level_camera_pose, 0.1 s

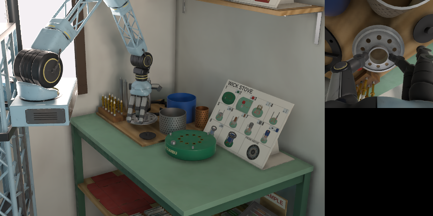R -99 842 2219, 0 100 -2, -27 -2 -96, 52, tips 0 -39 175, 30 107 171, 0 36 178, -30 104 171. Base. Camera 1717, 0 34 94, 100 -1 0
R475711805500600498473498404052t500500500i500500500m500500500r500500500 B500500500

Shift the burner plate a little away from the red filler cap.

R474710801499600498452498412037t500512497i500495502m500480495r500493504
